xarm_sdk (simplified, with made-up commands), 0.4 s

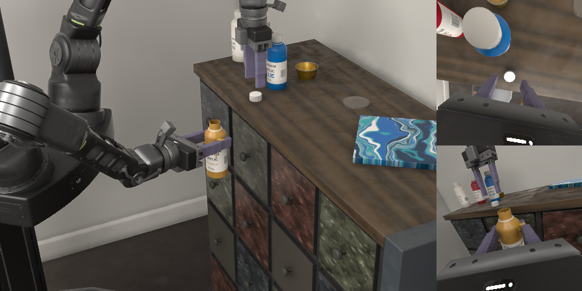R 482 64 -20, 49 86 -13, 87 -50 0, 50. L 530 252 60, 0 0 -100, 60 -80 0, 56. Camera 925 -1314 772, -27 83 -49, 96 28 -4
right.set_servo_cartesian([482.2, 64.3, -19.7, -178.4, -82.5, 58.5])
right.set_gripper_position(390)
left.set_servo_cartesian([530.0, 252.4, 59.9, 179.7, 0.1, 37.1])
left.set_gripper_position(437)

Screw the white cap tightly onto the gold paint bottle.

right.set_servo_cartesian([482.3, 64.2, -19.3, -178.8, -82.6, 58.9])
right.set_gripper_position(344)
left.set_servo_cartesian([530.5, 252.4, 33.3, 179.8, 0.1, 37.1])
left.set_gripper_position(365)
